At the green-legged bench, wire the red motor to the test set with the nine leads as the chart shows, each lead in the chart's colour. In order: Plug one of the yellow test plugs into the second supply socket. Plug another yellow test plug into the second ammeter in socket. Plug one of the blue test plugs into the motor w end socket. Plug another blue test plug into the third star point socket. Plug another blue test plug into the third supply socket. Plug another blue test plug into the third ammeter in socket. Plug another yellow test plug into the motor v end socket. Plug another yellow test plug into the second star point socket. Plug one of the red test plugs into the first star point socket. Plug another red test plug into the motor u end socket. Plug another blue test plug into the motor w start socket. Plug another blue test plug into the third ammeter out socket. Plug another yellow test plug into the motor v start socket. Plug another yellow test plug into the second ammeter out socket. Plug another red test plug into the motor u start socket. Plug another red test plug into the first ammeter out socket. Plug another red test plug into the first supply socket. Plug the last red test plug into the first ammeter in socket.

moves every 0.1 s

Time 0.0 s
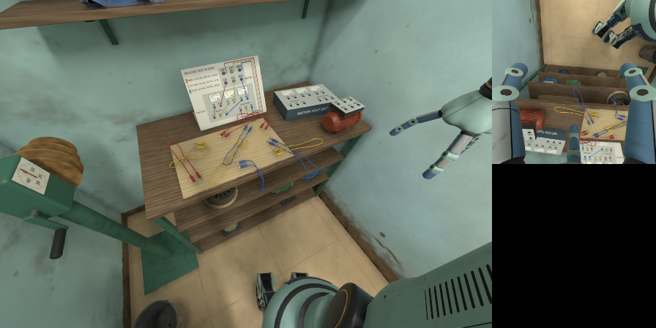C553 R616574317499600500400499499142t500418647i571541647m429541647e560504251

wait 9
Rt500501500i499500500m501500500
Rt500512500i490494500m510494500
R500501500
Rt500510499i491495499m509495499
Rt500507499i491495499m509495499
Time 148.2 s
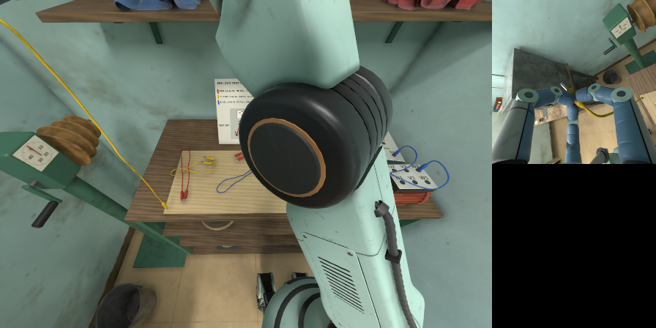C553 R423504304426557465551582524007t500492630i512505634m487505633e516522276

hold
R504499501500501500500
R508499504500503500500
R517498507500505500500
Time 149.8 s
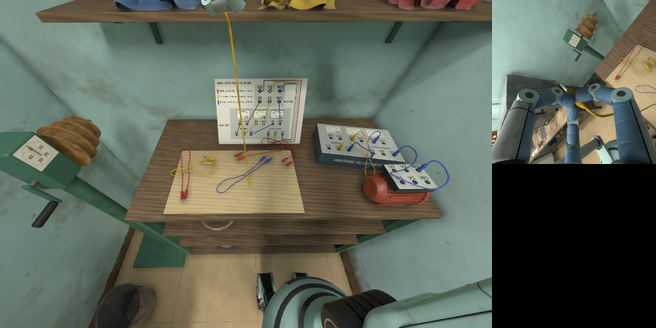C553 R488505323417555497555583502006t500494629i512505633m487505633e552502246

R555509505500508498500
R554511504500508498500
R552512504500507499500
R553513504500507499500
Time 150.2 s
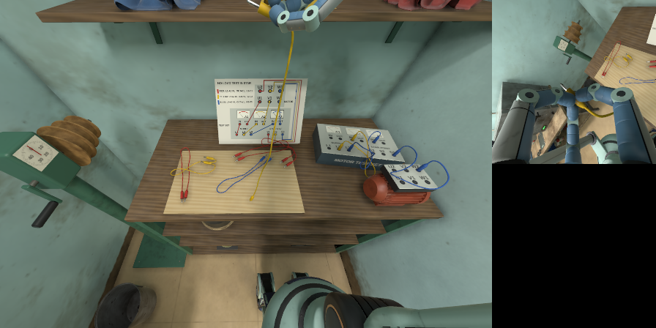C553 R512510325417555507555583496006t500494629i512505633m487505633e553501238

R552514504499507498500
R553515503498507493500
R551515503498506486500
R550515503497506481500
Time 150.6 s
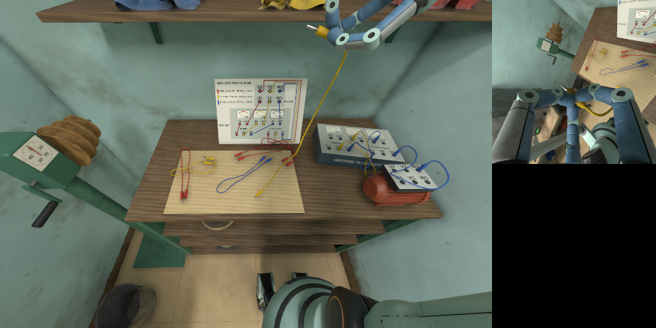C553 R535517326426566514565575488006t500494629i512505634m487505633e552501239

R551517503495507479500
R551519503494507478500
R550520503494506478500t500500501
R549520503494506479500
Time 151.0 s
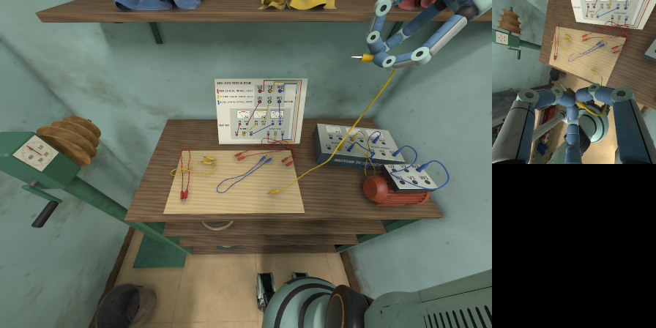C553 R557526327451586514582551475006t500494629i512505634m487505633e554502243

R548521503494506480500
R548523503494506480500
R548525503493506480500
R547525503493506482500i489498492
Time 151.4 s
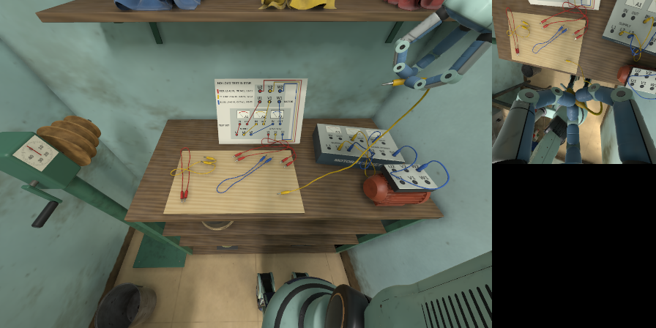C553 R579536327477597508590524464006t500493629i512505634m487505633e556503248

R547526503493505482500
R547527503493505482500
R546528504493505483500
R545528503493505484500
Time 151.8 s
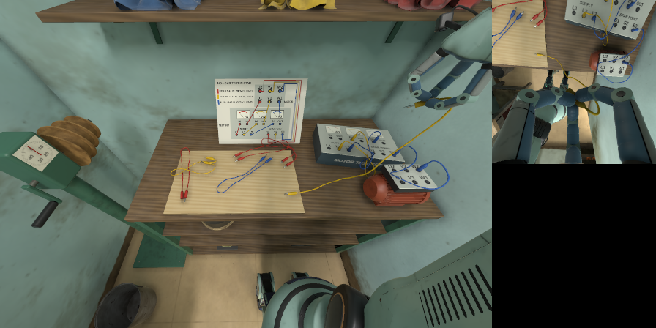C553 R597547328498600500590501457006t500494629i512505634m487505633e559504253

R546529503493505485500
R546530503493505486500m512498492
R546531503493504486500i488498492
R544532502493504486500
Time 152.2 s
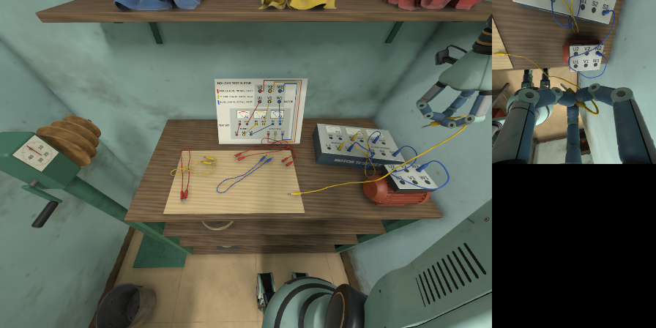C553 R618560328518598489585479451006t500494629i512505634m487505633e564506260

R541535502494504487500
R537539502494503488500
R534543502494503489500
R528547502494503489500
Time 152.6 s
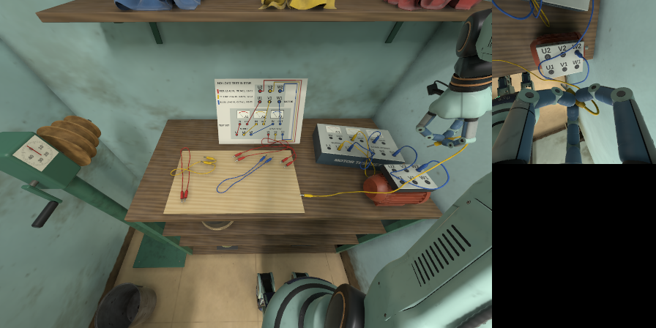C553 R637579327535591477576458450006t500494629i512505634m487505633e569510268

R522550503494503490500
R514547503495503492500
R508543502496502493500
R503532502
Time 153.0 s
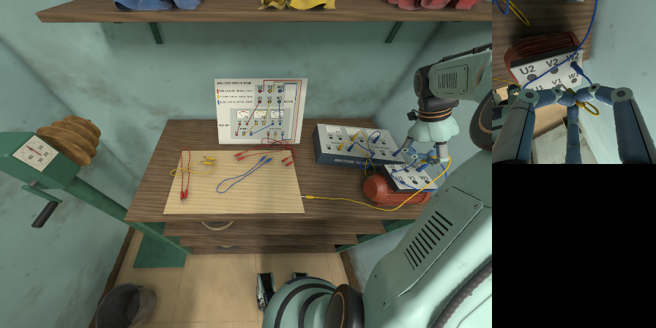C553 R643599328543585468569447450006t500494629i512505634m487505633e573516276

R501524501499500498500
R500513500t500499502i489498493m511498493
R500505501t500497502i491499494m509499494
hold
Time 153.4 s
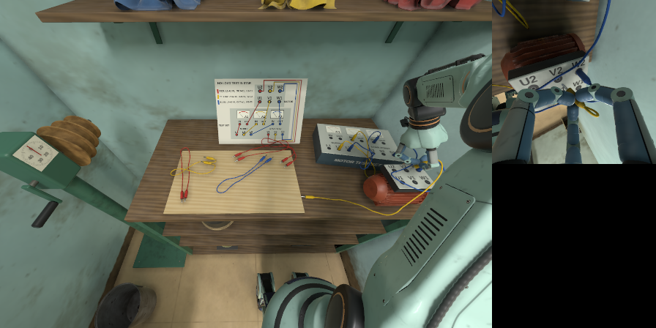C553 R643603328544584468568446451007t500492630i512505633m488505633e574517279

Ri490499494m510498494
Ri491499494m509498494
Rt500501500
R500503500
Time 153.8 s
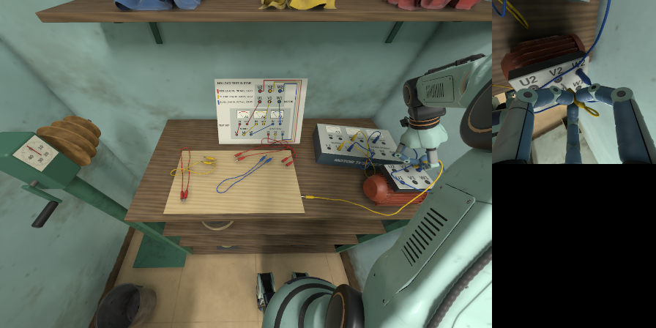C553 R643603328544584468568446451008t500491631i512505633m487505633e574517279

R500505500
R499505501m509498495
R499504502
R499502505i491499495
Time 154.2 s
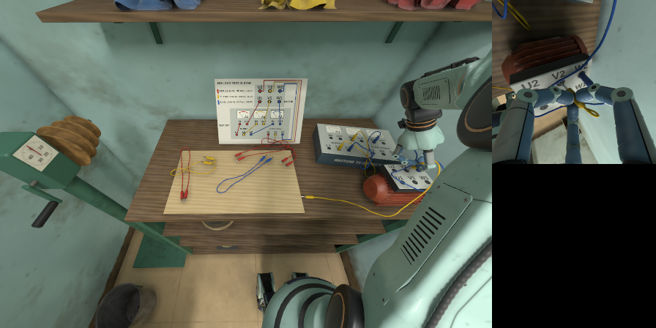C553 R643605329544584468568446451008t500491631i512505633m487505633e575518279

R498501507
R498500505
Rt500501499
R501498497
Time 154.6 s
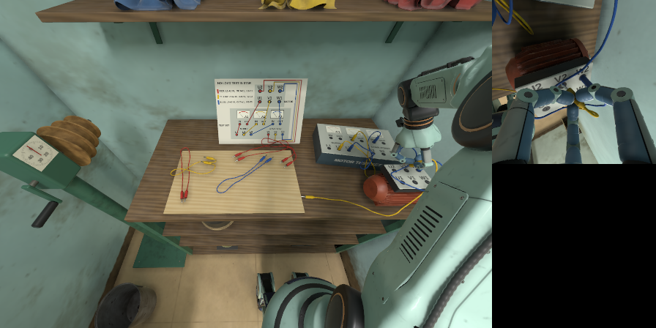C553 R642605330544584468568446451007t500491631i512505633m487505633e575519281

R502497493
hold
R501499498
hold
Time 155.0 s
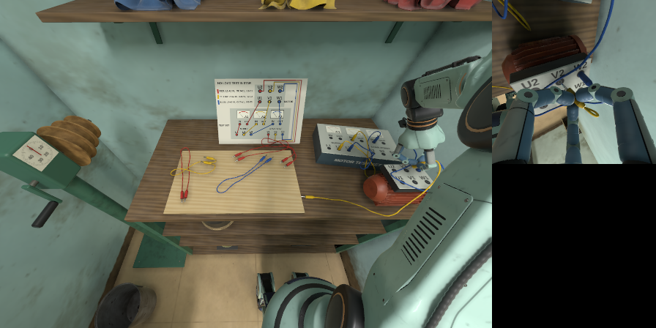C553 R643605328544584468568446451007t500492630i512505633m487505633e575518279

R500500500
Rt500501500
R500502499
R500503499
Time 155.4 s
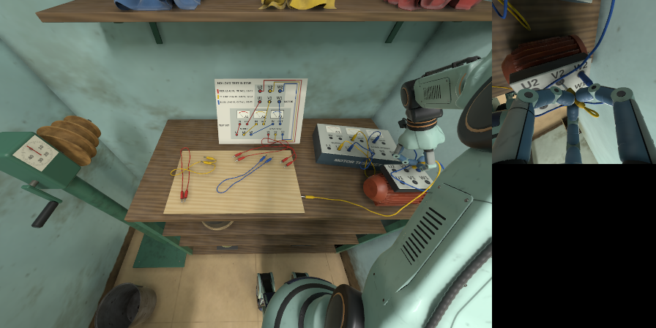C553 R643605328544584468568446451007t500492630i512505633m487505633e575518279

R500504500
R500505500
R500505500
hold
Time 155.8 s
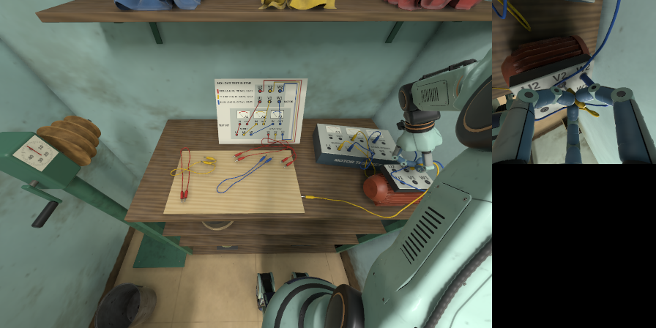C553 R643607328544584468568446451007t500492630i512505634m487505633e575518280

hold
hold
hold
R499499501t500502499i490498493m510498494
R497499502t500503498i489497492m511497493
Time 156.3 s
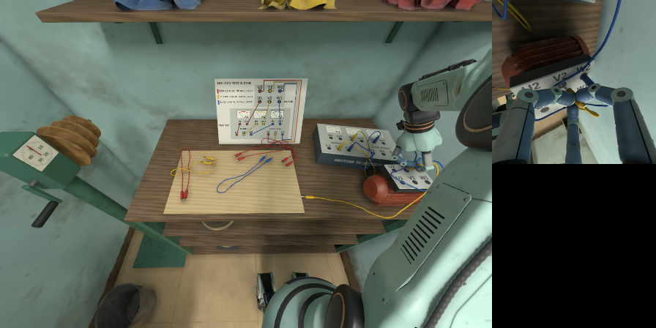C553 R642607328544584468568446451007t500492630i512505634m487505633e575518280

R496499503
R495499503i488497492
R495500503t500501500m512497492
R497502502
